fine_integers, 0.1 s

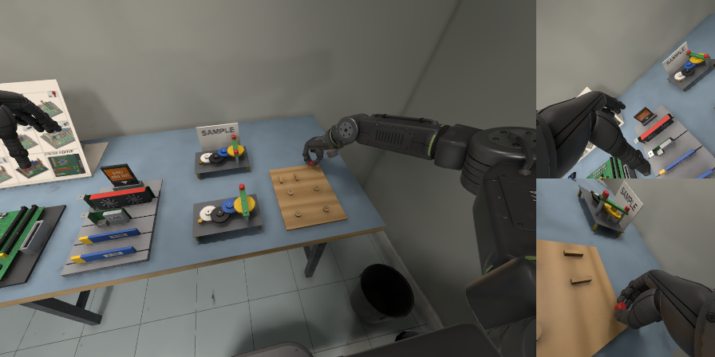R 629 -274 32, 0 0 -100, 83 56 0, 8, tips 13 29 104, 20 50 105, 5 49 105, -9 34 52, -18 33 47. L 500 305 303, 0 0 -100, -100 0 0, 81, tips 13 10 103, 18 -89 104, 3 -90 105, -11 -90 102, -24 -88 86. Base. Head -12 47. Camera 132 -17 531, 66 -14 -73, -21 -98 0
62855,-27422,3173,-14785,-27702,18,831,1304,2877,10407,1965,4994,10508,512,4942,10525,-869,3370,5227,-1770,3293,4725,50005,30459,30283,22216,-22195,-20,8060,1261,1033,10331,1775,-8903,10426,330,-8952,10525,-1056,-9012,10209,-2368,-8787,8574,0,0,0,-2089,8215

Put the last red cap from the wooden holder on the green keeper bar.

62509,-26973,7367,-14783,-27719,25,0,1363,3679,10169,1898,4552,10323,480,4549,10389,-869,3374,5060,-1701,3388,4599,49989,30451,30257,22222,-22196,-2,8060,1262,1033,10330,1775,-8902,10426,330,-8952,10525,-1056,-9012,10209,-2368,-8787,8574,6,-5,2,-2067,8194
